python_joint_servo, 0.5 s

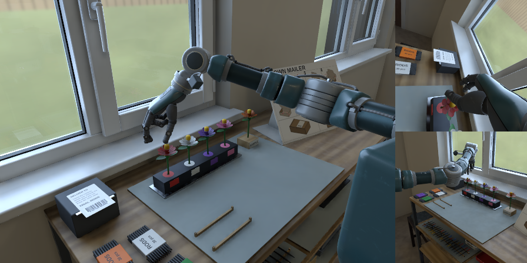R joints 85 4 -66 56 85 -74 -23, 643 141 984, -1 -4 -100, 33 94 -4, 33, tips 52 50 118, 26 102 124, 7 93 131, -10 41 88, -21 38 68. Torso joints 618. Base. Camera -43 375 1329, 82 -40 -42, -45 -89 -3
arm.servo_j([1.491, 0.070, -1.153, 0.974, 1.482, -1.297, -0.398])
arm.gripper.move(0.033)
arm.move_thumb(0.052, 0.050, 0.118)
arm.move_index(0.026, 0.102, 0.124)
arm.move_middle(0.007, 0.093, 0.131)
arm.move_ring(-0.010, 0.041, 0.088)
arm.move_little(-0.021, 0.038, 0.068)
torso.move(0.618)
base.move(0.000, 0.000, 0.000)

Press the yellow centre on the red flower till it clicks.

arm.gripper.move(0.025)
arm.move_thumb(0.059, 0.098, 0.079)
arm.move_index(0.022, 0.128, 0.110)
arm.move_middle(0.004, 0.140, 0.113)
arm.move_ring(-0.017, 0.134, 0.107)
arm.move_little(-0.041, 0.120, 0.088)
